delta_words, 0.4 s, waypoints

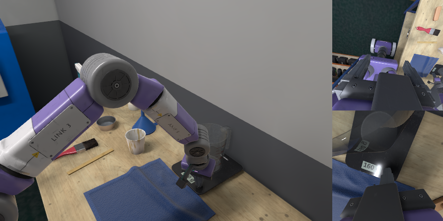R 94 618 588, 11 96 27, 90 2 -44, 0. L -638 204 495, 0 100 0, 83 0 56, 94. Camera 657, -1 50 87, 100 3 0

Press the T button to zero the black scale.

R down 8 tipaway 0 open 1 L right 0
